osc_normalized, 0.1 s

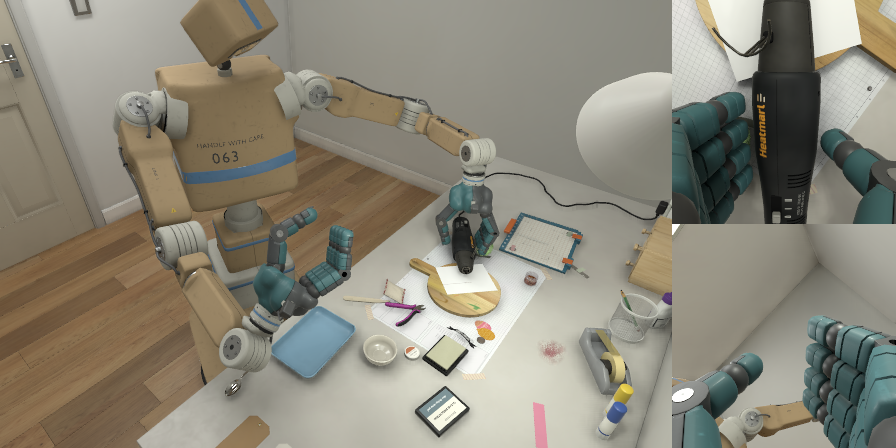R 608 20 1106, -25 72 65, 46 68 -57, 43, tips 0 -36 180, 43 33 184, 14 33 184, -14 33 184, -43 33 184. L 459 545 798, 14 -7 -99, -58 -82 -2, 74, tips 0 52 180, 43 -48 184, 14 -48 184, -14 -48 184, -43 -48 184. Camera 1215 -252 1605, -72 36 -59, 44 90 0

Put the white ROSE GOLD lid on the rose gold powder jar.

[0.000, 0.000, 0.000, 0.000, 0.000, 0.000, 0.44, 0.000, 0.000, 0.000, 0.000, 0.000, 0.000, 0.000, 0.000, 0.000, 0.000, 0.000, 0.000, 0.000, 0.000, 0.000, -0.005, 0.004, 0.008, 0.000, 0.000, 0.000, 0.06, 0.000, 0.000, 0.000, 0.000, 0.000, 0.000, 0.000, 0.000, 0.000, 0.000, 0.000, 0.000, 0.000, 0.000, 0.000]
